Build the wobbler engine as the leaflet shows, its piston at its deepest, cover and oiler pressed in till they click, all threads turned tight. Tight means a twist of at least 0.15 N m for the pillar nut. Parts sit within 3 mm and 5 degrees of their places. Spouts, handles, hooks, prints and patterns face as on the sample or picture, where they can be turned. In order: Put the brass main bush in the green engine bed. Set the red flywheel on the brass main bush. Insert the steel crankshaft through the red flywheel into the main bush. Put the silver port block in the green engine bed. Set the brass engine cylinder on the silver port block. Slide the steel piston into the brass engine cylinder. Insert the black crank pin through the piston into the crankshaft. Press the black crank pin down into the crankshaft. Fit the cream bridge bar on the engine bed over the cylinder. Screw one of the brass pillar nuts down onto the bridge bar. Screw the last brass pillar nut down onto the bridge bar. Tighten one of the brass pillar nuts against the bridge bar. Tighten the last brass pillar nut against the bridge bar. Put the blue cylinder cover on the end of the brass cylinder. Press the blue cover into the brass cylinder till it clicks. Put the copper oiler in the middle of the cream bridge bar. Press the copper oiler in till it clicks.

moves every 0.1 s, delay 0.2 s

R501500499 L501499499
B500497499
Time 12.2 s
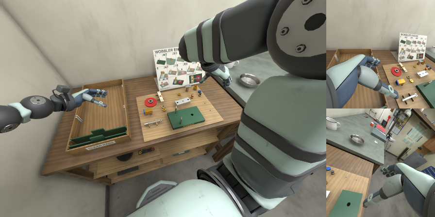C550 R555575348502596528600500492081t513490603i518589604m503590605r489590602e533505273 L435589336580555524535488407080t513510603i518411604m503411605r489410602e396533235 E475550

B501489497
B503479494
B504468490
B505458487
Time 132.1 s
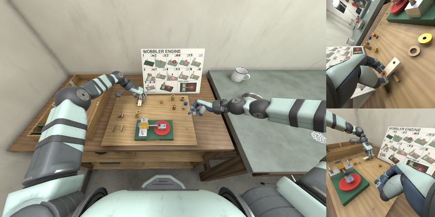C553 R534615329432569475464499593000t518537568i514541605m505537562r491534556e611544270 L462639374500600508400500499018t512476604i520446605m505445605r492465548e429568306 E500553

L509466457e487450477
L510470452
L511474451
L511477450
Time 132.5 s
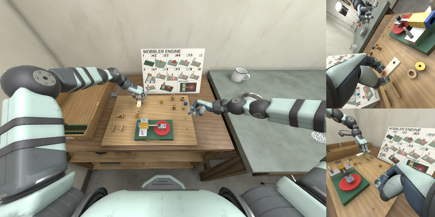C553 R534615329432569475464499593000t518537568i514541605m505537562r491534556e611544271 L465625360500600509400501499018t512476604i520446605m505445605r492464547e424545298 E500553

L511480448499501499500
L511484446
L511490447
L509503454
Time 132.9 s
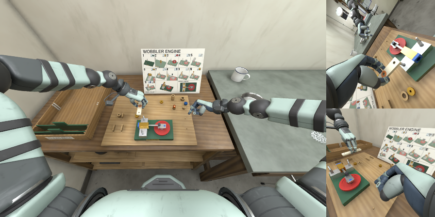C553 R534615329432569475464499593000t518537568i514541605m505537562r491534556e611544271 L470616338501600509400501499018t512476604i520446605m505445605r492464547e421528285 E500553

L508514463e495497494
L505517478499500499500e496505503
L501515491
L499509497
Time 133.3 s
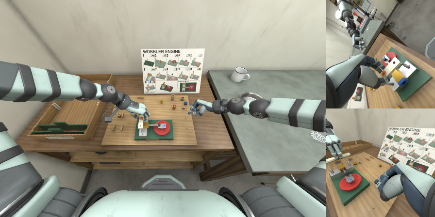C553 R534615329432569475464499593000t518537568i514541605m505537562r491534556e611544271 L474618321501600508400501499018t512476604i520446605m505445605r492464547e419521277 E500553

hold
hold
hold
L499500500498499500500
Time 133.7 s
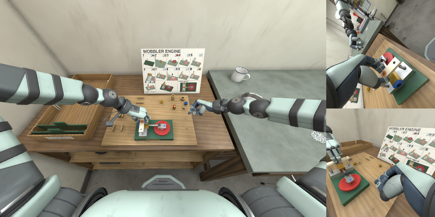C553 R534615329432569475464499593000t518537568i514541605m505537562r491534556e611544271 L474621320502600508400502499018t512476604i520446605m505445605r492464547e419523278 E500553

L499501502497498500500
L499501502
L499500500499500500500
hold
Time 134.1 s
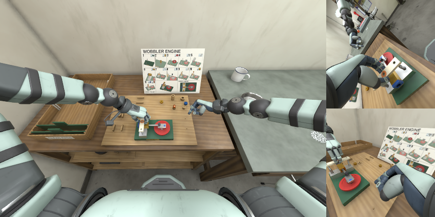C553 R534615329432569475464499593000t518537568i514541605m505537562r491534556e611544271 L474621321502600505400502497018t512476604i520446605m505445605r492464547e419523279 E500553

hold
L500502498500499500500
L500504499t502490498i499506498m500504499
L499505499
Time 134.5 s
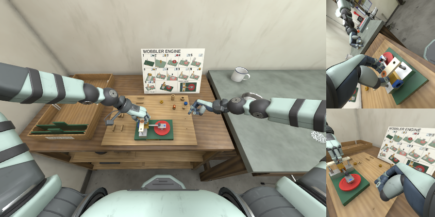C553 R534615329432569475464499593000t518537568i514541605m505537562r491534556e611544271 L474622321502600504400502497018t512476604i520446605m505445605r492464547e419524279 E500553

L499504499
hold
hold
hold
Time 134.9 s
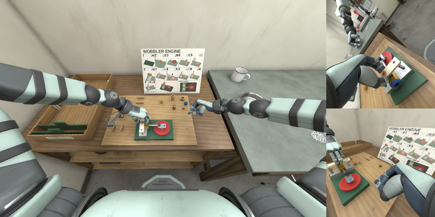C553 R534615329432569475464499593000t518537568i514541605m505537562r491534556e611544271 L474624320502600504400502496018t513476605i520446605m505445605r492464547e419525280 E500553

L500503499502500502500
L500506499502500503500
L500507499
L500506499501500501500
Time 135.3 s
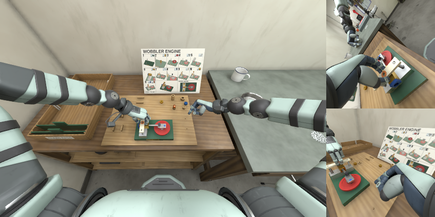C553 R534615329432569475464499593000t518537568i514541605m505537562r491534556e611544271 L474625320500600506400500496018t513476605i520446605m505445605r492464547e420525281 E500553

hold
hold
L499502499
hold
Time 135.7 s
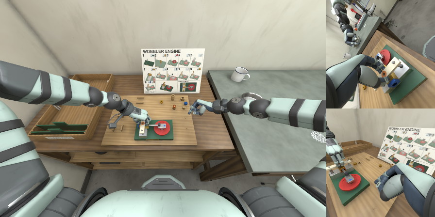C553 R534615329432569475464499593000t518537568i514541605m505537562r491534556e611544271 L474626321499600507400499496018t513476605i520446605m505446605r492464547e421525282 E500553

hold
L499500499
L500500499t501492498i499504499m500503499
Lt500497500i500501500m500501500
Lt500501500i500499500m500499500
hold
Lt500501500i500499500m500499500
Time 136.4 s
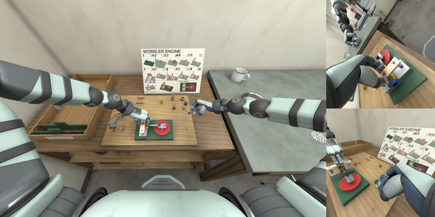C553 R534615329432569475464499593000t518537568i514541605m505537562r491534556e611544271 L474626321499600506400499496019t512477605i520446605m505445605r492464547e421525282 E500553

Li500498500m500499500
Lt500503500i500496500m500497500
Lt500508499i500491500m500493500r500501502
Li500490500m500494500r500501504
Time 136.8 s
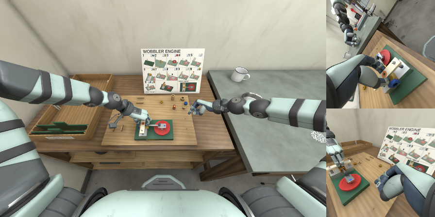C553 R534615329432569475464499593000t518537568i514541605m505537562r491534556e611544271 L474626321499600506400499496021t512478605i520445605m505444605r492464547e421525282 E500553

Li500491500r500501504
Lt500501500r500501505
Li500496501r500501504
Lt500498501r500501504
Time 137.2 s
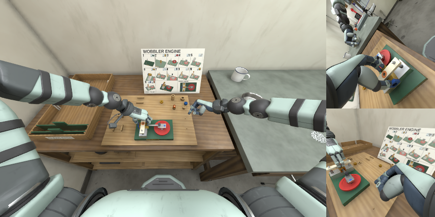C553 R534615329432569475464499593000t518537568i514541605m505537562r491534556e611544271 L474626321499600506400499496036t512485604i520436605m505438605r492465550e421525282 E500553

Lr500500502
Li500499500
hold
L499499499i500500501
L499495498i500501501
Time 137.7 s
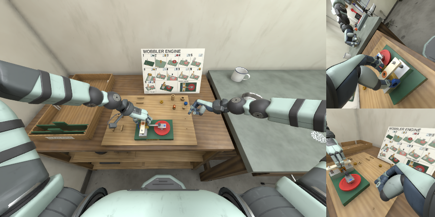C553 R534615329432569475464499593000t518537568i514541605m505537562r491534556e611544271 L474626321499600506400499496035t512484605i520434605m505437605r492466555e421525282 E500553

L500489498t500501499i500500501m500499500
L502482500500496500500i500502499
L503478503500492500500t500501500i500502499
L506482511500488499500
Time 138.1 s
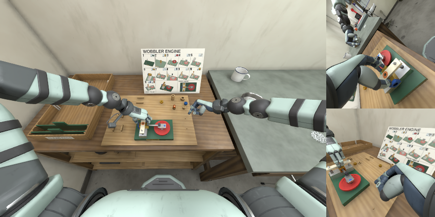C553 R534615329432569475464499593000t518537568i514541605m505537562r491534556e611544271 L474624320499600506400499496035t512484605i520434606m505437605r492466555e421524280 E500553

L509488520499483499500
L512495527499481499500
L513499531499481499500
L514502533499481499500
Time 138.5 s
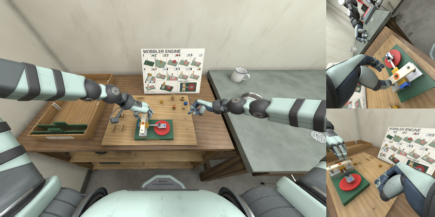C553 R534615329432569475464499593000t518537568i514541605m505537562r491534556e611544271 L477617326498600505402500479036t512485605i520436605m505437605r492466555e422521278 E500553

L514504533500481499500
L514506533500481500500
L514507534499481499500
L514509534499481499500
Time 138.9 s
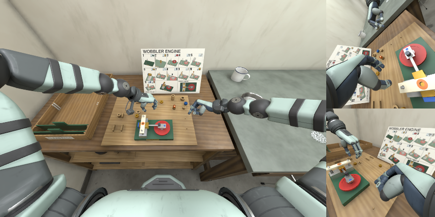C553 R534615329432569475464499593000t518537568i514541605m505537562r491534556e611544271 L482618337499600503410500456036t512485605i520436605m505436605r492466555e429523284 E500553

L514510535500481499500
L514511534500481499500
L513513533500481499500
L513515531499481499500
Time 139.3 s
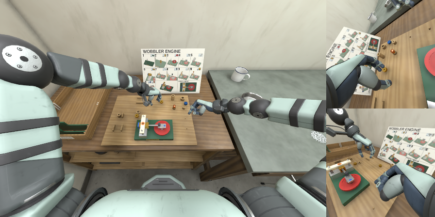C553 R534615329432569475464499593000t518537568i514541605m505537562r491534556e611544271 L490622355499600501429500430036t512485605i520436605m505436605r492466555e439529292 E500553

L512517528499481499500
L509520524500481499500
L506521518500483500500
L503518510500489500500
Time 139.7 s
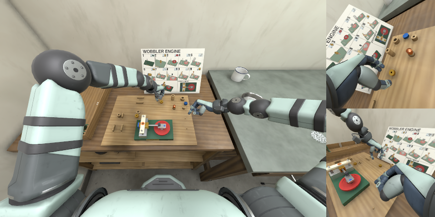C553 R534615329432569475464499593000t518537568i514541605m505537562r491534556e611544271 L496629368501600499451500413036t512485605i520436605m505436605r492466555e450538299 E500553

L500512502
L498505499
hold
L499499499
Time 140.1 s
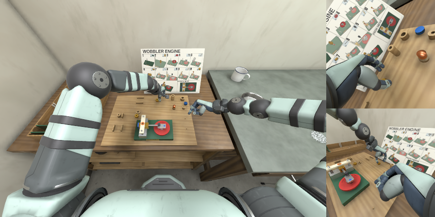C553 R534615329432569475464499593000t518537568i514541605m505537562r491534556e611544270 L498636374501600499466499406036t512485605i520436605m505436605r492466555e455546302 E500553

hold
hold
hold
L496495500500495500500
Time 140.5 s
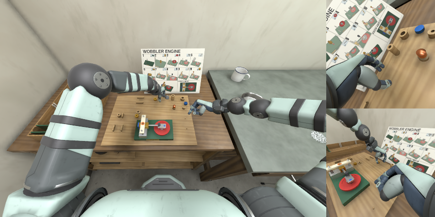C553 R534615329432569475464499593000t518537568i514541605m505537562r491534556e611544271 L498637374501600499466500406036t512485605i520436605m505436605r492466555e456546302 E500553

L493490501500490500500
L489490504500485500500
L485494506500482500500
L482497507500481500500
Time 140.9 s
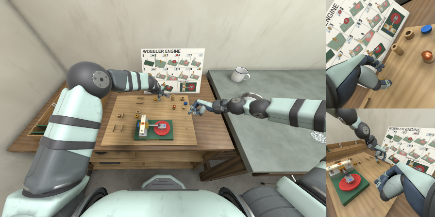C553 R534615329432569475464499593000t518537568i514541605m505537562r491534556e611544271 L496634374501600499476500403036t512485605i520436605m505436605r492466555e456545302 E500553

L482499507500481500500
L483502506500480500500
L486504505501482500500e505513505
L492506502501489500500
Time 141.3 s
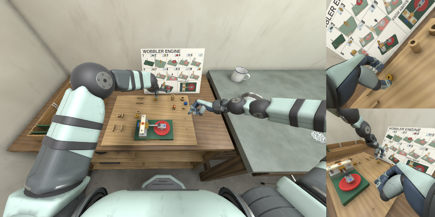C553 R534615329432569475464499593000t518537568i514541605m505537562r491534556e611544271 L489634378502600499504499400036t512485605i520436605m505436605r492466555e458545302 E500553

L496508500500495500500
L498506499
hold
hold
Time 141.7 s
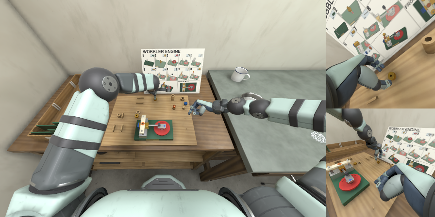C553 R534615329432569475464499593000t518537568i514541605m505537562r491534556e611544271 L486637379502600500518500402036t512485605i520436605m505436605r492466555e459550303 E500553

hold
L500504499
L500510500t500498500i500501500m500502500
L500514500t501496499m500501500
L499514500t501492499i500503500m500503500r500500499
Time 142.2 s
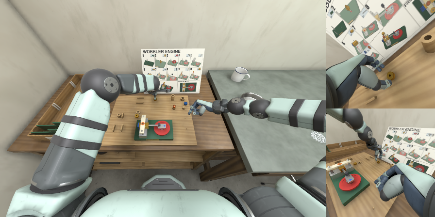C553 R534615329432569475464499593000t518537568i514541605m505537562r491534556e611544271 L486638379502600500518500402036t512485605i520436605m505436605r492466555e459551303 E500553

L499511499t500499500i501500500m501500500r500500501
L499507499t500502500i500501500m500501500r500500501
L499503498
Lt500502500
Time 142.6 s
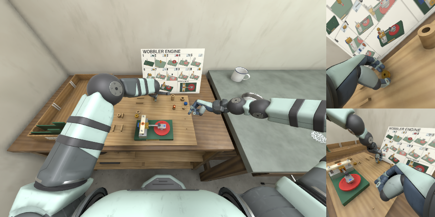C553 R534615329432569475464499593000t518537568i514541605m505537562r491534556e611544271 L487644380502600500518500402029t513480604i520438605m505438605r492466555e460555304 E500553

hold
Lt500499500i500501500m500502500
Lt500496500i500505500m500505500
hold
Lt500496500i500505500m500505500
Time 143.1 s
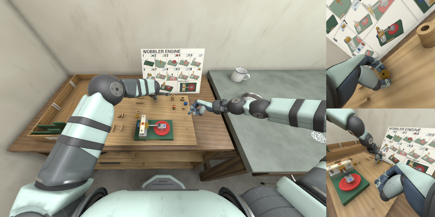C553 R534615329432569475464499593000t518537568i514541605m505537562r491534556e611544271 L487645380502600500518500402031t513483604i520439605m505439605r492466556e460555305 E500553

Lt500496500i500505500m500505500
Li500505500m500505500
Lt500501500i500505500m501500500
Lt500499500i500501500m500501500
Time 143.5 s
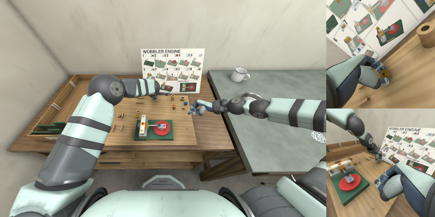C553 R534615329432569475464499593000t518537568i514541605m505537562r491534556e611544271 L487645380502600500518500402020t513478604i520445605m505446606r492466556e460555305 E500553

Lt500493498i500501499m500503498r500500499
Lt501489498i499502499m500505498r500500497
Lt501492498m500503498
Lm500504499
